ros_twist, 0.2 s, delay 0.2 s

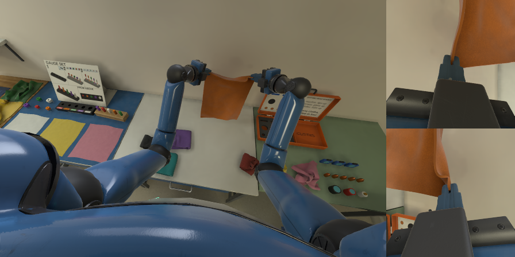R 707 -175 1237, 77 45 -45, 39 23 89, 3. L 706 48 1237, 78 -45 -44, -38 22 -90, 3. Base. Head 10 58. Camera 98 12 1688, 52 9 -85, 17 -98 0

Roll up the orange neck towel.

right_twist: {linear: {x: -0.034, y: -0.012, z: -0.054}, angular: {x: -0.04, y: 0.03, z: 0.00}}
right_gripper: {position: 0.000}
left_twist: {linear: {x: -0.038, y: 0.008, z: -0.054}, angular: {x: 0.02, y: 0.05, z: 0.00}}
left_gripper: {position: 0.003}
cmd_vel: {linear: {x: 0.000, y: 0.000}, angular: {z: 0.00}}
head: {pan: 0.00, tilt: 0.00}
